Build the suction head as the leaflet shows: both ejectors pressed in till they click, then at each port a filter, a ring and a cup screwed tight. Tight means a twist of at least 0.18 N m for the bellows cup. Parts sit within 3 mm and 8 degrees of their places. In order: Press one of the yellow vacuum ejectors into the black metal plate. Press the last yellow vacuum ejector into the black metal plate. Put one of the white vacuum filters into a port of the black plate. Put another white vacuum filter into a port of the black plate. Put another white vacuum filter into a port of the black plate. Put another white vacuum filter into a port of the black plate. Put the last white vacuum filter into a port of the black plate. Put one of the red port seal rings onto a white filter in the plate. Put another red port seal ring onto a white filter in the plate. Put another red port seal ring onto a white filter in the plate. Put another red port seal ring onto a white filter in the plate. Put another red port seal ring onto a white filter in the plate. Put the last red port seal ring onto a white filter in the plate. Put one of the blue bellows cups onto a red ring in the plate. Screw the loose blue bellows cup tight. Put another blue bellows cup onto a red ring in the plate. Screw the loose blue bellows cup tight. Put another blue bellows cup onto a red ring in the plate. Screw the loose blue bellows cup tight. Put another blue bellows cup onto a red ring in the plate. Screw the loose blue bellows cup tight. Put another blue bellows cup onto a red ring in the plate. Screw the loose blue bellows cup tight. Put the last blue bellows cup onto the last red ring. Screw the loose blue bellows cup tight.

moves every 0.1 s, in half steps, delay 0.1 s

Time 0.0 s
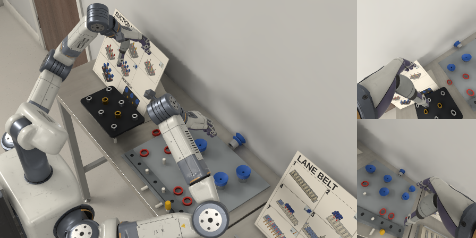C545 R498794523500600500581500559096t515488623i521606624m504606625r487607622l472604602e511789445 L449777604500600500419500441096t515512623i521394624m504394625r487393622l472396602e378790610

hold
R500498500 L500498500
R500490500e500490500 L500490500e500490500
R500480500e500480500 L500480500e500480500
R500470500e500468500 L500468500e500468500
R500462500e500462500 L500460500e500460500
R500452500e500454500 L500452500e502454500
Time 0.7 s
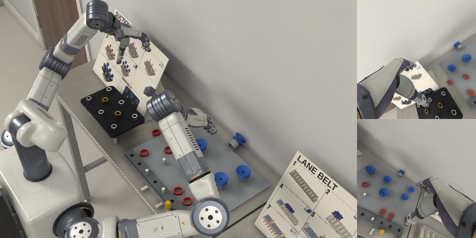C545 R498789523500600500581500559096t515488623i521606624m504606625r487607622l472604602e511783445 L449772604500600500419500441096t515512623i521394624m504394625r487393622l472396602e378784610

R500444500e498448502 L500446500e504448498
R500448500e498450502 L500448500e502452498
R500456500e500458502 L500454498e502456500
R500458500e500458500 L500460500e500458500
R500460500e500458500 L500462500e498460500
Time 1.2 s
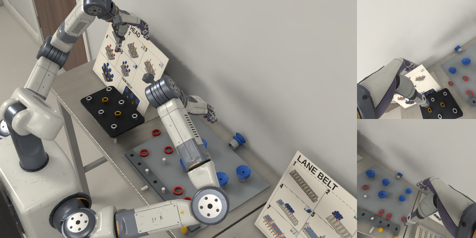C545 R498777523500600500581500559096t515488623i521606624m504606625r487607622l472604602e511773445 L449760604500600500419500441096t515512623i521394624m504394625r487393622l472396602e379774610

R500462500e500462498 L500462500e498462500
R500462500e500462500 L500462500e502462500
R500462500e500462500 L500460500e500462500
R500462500e500462500 L500462500e500462500
R500464500e500464500 L500464500e498464500
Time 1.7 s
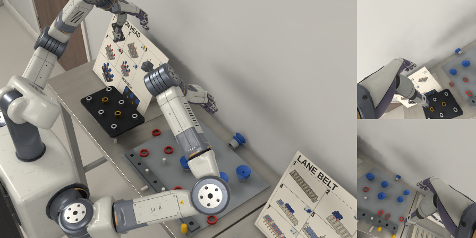C545 R498767523500600500581500559096t515488623i521606624m504606625r487607622l472604602e511763445 L449750604500600500419500441096t515512623i521394624m504394625r487393622l472396602e379764610

R500462500e500462500 L500464500e500464500
R500462500e500462500 L500462500e500462500
R500462500e500462500 L500460500e500462500
R500462500e500462500 L500462500e500462500
R500462500e500462500 L500462500e500462500
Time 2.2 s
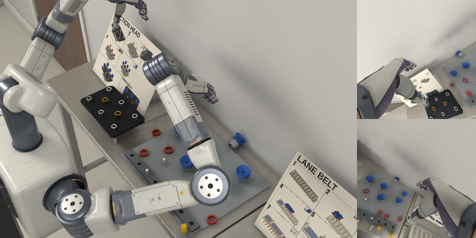C545 R498757523500600500581500559096t515488623i521606624m504606625r487607622l472604602e511753445 L449741604500600500419500441096t515512623i521394624m504394625r487393622l472396602e379754610

R500462500e500462500 L500464500e500464500
R500464500e500464500 L500464500e500464500
R500466500e500466500 L500466500e500466500
R500468500e500466500 L500466500e500466500
R500466500e500464500 L500466500e500464500
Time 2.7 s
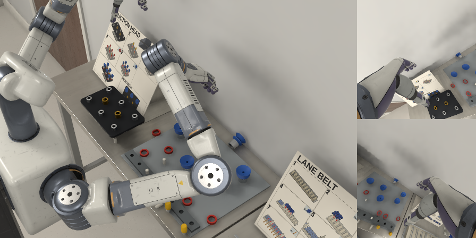C545 R498747523500600500581500559096t515488623i521606624m504606625r487607622l472604602e510742445 L449730604500600500419500441096t515512623i521394624m504394625r487393622l472396602e379743610

R500466500e500464500 L500466500e498464502
R500460500e500460500 L500460500e498460500
R500460500e500462500 L500460500e500460500
R500462500e500464500 L500462500e500464500
R500468500e502466498 L500470500e498468502
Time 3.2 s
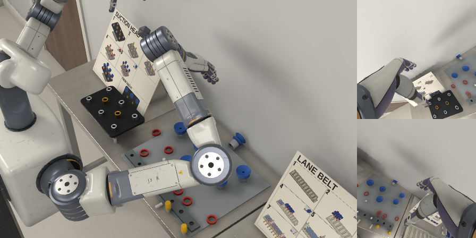C545 R498738523500600500581500559096t515488623i521606624m504606625r487607622l472604602e511734445 L449722604500600500419500441096t515512623i521394624m504394625r487393622l472396602e379735610

R500478500e502472496 L500478500e496474502
R500490500e502484498 L500488500e496484502
hold
hold
hold
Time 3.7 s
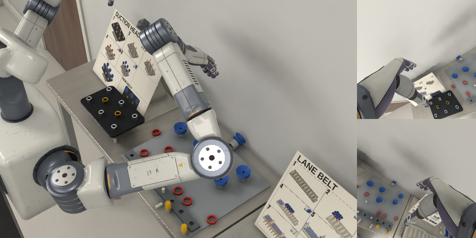C545 R498734523500600500581500559096t515488623i521606624m504606625r487607622l472604602e511728445 L449717604500600500419500441096t515512623i521394624m504394625r487393622l472396602e378730610

hold
hold
B500499499
B500492493
B500480483
B500466472
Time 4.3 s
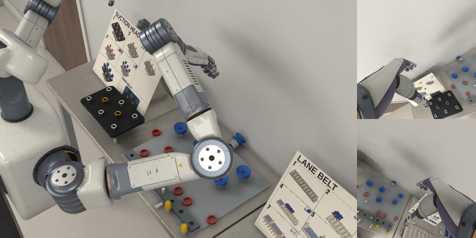C545 R499733521500600500581500558096t515488623i521606624m504606625r487607622l472604602e512728439 L451717603500600500419500442096t515512623i521394624m504394625r487393622l472396602e383730607

B501454462
B502444453
B504438448
B507436447
B509438448
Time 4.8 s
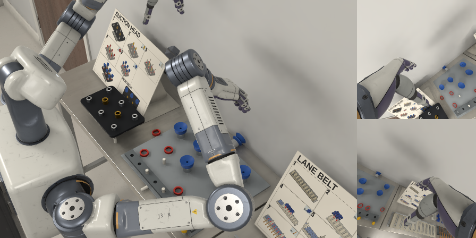C545 R520734484500600500589500546096t515488623i521606624m504606625r487607622l472604602e520728405 L483717571500600500411500454096t515512623i521394624m504394625r487393622l472396602e414730588

B510443451
B511450457
B511459464
R496498504 B509472475
B505485486
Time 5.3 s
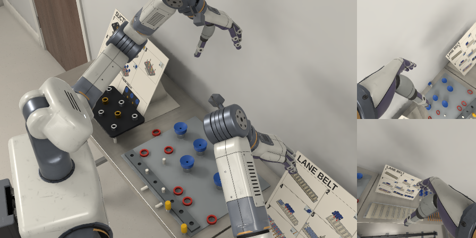C545 R542734435500600501595500530096t515488623i521606624m504606625r487607622l472604602e528728357 L522717528500600500405500470096t515512623i521394624m504394625r487393622l472396602e458730556

hold
hold
hold
hold
hold
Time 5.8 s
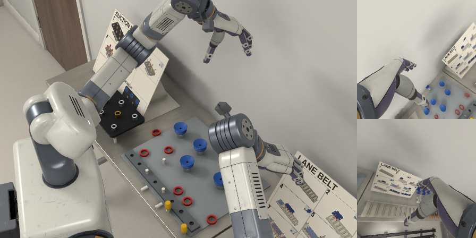C545 R542733434500600500596500529096t515488623i521606624m504606625r487607622l472604602e528728355 L523717527500600500404500471096t515512623i521394624m504394625r487393622l472396602e459730556

L508500492
hold
hold
hold
hold
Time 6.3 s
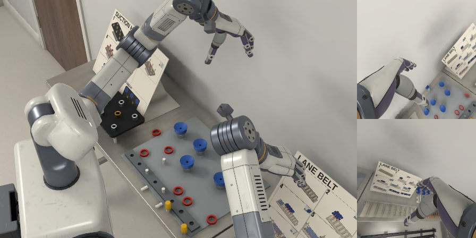C545 R543733433500600500596500529096t515488623i521606624m504606625r487607622l472604602e528728355 L524717526500600500404500471096t515512623i521394624m504394625r487393622l472396602e459730555

hold
Lr500502500
Li501500500m501500500r500520501l501508504
Li502500500r501552487l503537506
Lm502500500r502563458l507561486
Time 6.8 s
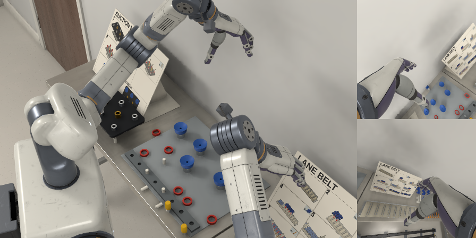C545 R543733432500600500596500529096t515488623i521606624m504606625r487607622l472604602e528728355 L524717526500600500404500471096t515512623i522394624m504394625r487405623l472400605e459730555

Li502500500r502544447l507556457
Lr502516459l505528452
Lr501502485l501504470
Lr500500498l500499493
L498504498500502500500t500495501i500507501m500506500r500500497l500500498
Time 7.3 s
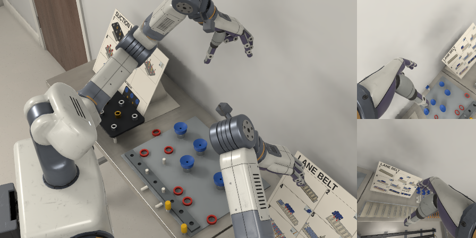C545 R543733433500600500596500529096t515488623i521606624m504606625r487607622l472604602e528728355 L524717526500600500404500471096t515512623i524395624m506394625r490460569l479461561e459730555

L491524490500510500500t500488501i500515501m500512500e481508513
L483548479500518500500t500488501i500514501m500512500e455508526
L472574467500526500500t500487500i500511500m500512500l500500499e432514538
L466588460500534500500t500488500i500511500m500512500e432526536
L464598454498538500500t500487500i500511500m500512500e441542529
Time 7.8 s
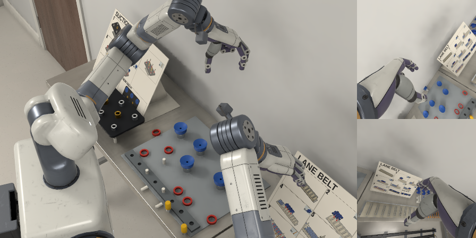C545 R543733433500600500596500529096t515488623i521606624m504606625r487607622l472604602e528728355 L520728521500600501401500485072t515497624i524411626m506409625r490460566l479461560e448733562

L465600452498538500500t500487500i500511500m500512500e447550525
L465602452498538500500t500488500i500512500m500512500e455554518
Re500500500 L466600454498538500500t500490500i500511500m500512500e459556514
L464600454498538500500t500491500i500506500m500505500
L464600454500538500500t500498500i500504500m500505500
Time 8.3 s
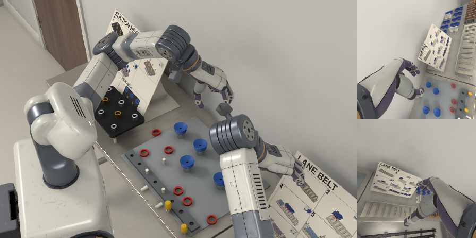C545 R543733433500600500596500529096t515488623i521606624m504606625r487607622l472604602e528728355 L512751510500600500401500516039t515481624i524428626m506426625r490460566l478461560e438744566

L466596454500538500500t500497500m500503500
L466598454500538502500i500503499m500502499
L466600454498538502500t501489497i499506498m500505498r500499498l500499498
L466600454498538500500t500497499i500502499m500502499r500500499l501500500
L466602456500538500500t500492498i500503499m500505499r500500498l501500498
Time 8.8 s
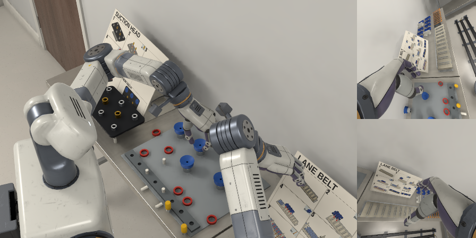C545 R543733433500600500596500529096t515488623i521606624m504606625r487607622l472604602e528728355 L503776498500600500412500548027t515474624i524434625m506431624r490460566l478461559e429754567

L468600458500536500500t499505501i500497501m500498501r500500501l500500501
L470602459498536500500t500499500i500500501m500500501r499500500l500499500
L472604461498538500500t500505501i500496501m500497501r500500501l500500501e492532494
L474606467500538500500t500503501r500500501
L478608471500536498500i500498500
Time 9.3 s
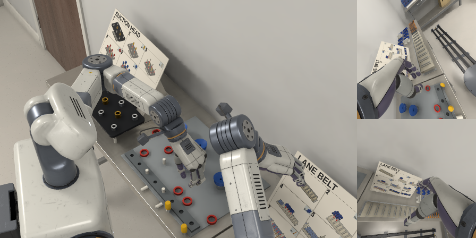C545 R543733433500600500596500529096t515488623i521606624m504606625r487607622l472604602e528728355 L494806486500600500436500577025t515472623i524433625m506432625r490460565l479461559e425765566

L485610479500534500500
L489612487500530500500
L496614494500518500500
L498610498
L500590500
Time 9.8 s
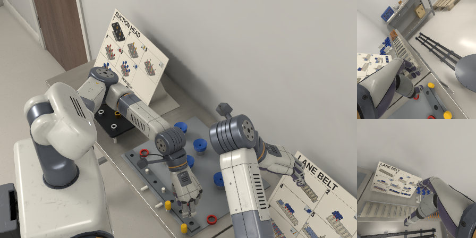C545 R543733433500600500596500529096t515488623i521606624m504606625r487607622l472604602e528728355 L491835482499600500456500590028t515475624i524432625m506431625r490460566l479461559e426777562

L498568500
L500536500500500498500
L500512500
hold
hold
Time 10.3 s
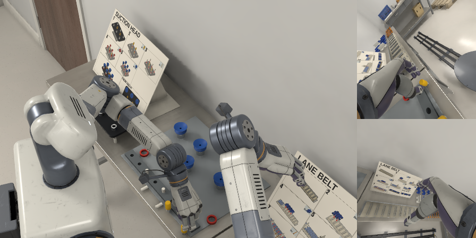C545 R543733433500600500596500529096t515488623i521606624m504606625r487607622l472604602e528728355 L491846482500600500456500590028t515475624i524432625m506431625r490460566l479461559e425780560

L500514502
L500530504t500494500i500505500m500505500
L498538502t500497500i500502500m500501500
L500532500t501492498i500503499m500503499r500500499l500500499
L500520498t500496500i500505500m500504500r499500500l500500501
Li500504500r499500500l500500501
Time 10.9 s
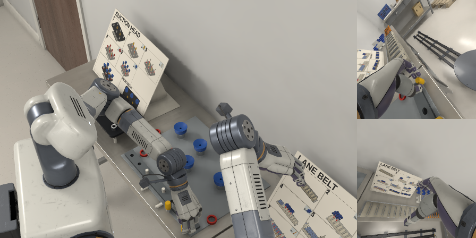C545 R543733433500600500596500529096t515488623i521606624m504606625r487607622l472604602e528728355 L491853482500600500456500590021t515471624i524435625m506434625r490460566l479461559e425783559

Lr500500501l500500501
Lt500503500i500504500m500504500
Lt500502500i500504500m500505500r501500500
L500496502t500497500i500501500m500501500
L498474506500494500500t501487497i499502499m500501499r500500498l501500498
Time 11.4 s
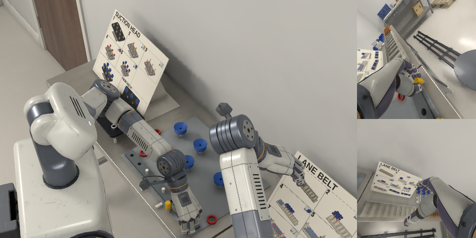C545 R543733433500600500596500529096t515488623i521606624m504606625r487607622l472604602e528728355 L491854482500600500456500590015t515471624i524441625m506440625r490460566l478461560e425783559

L495450512500486500500t502479493i499505497m500504497r500500497
L480436535500476500500t502480493i498508497m500508496l501500497
L465434562500468502500i498511496m500510496r500500497l501500497
L454446580500464500500t501484495r500500497
L448460589500462500500r500500497l501500498
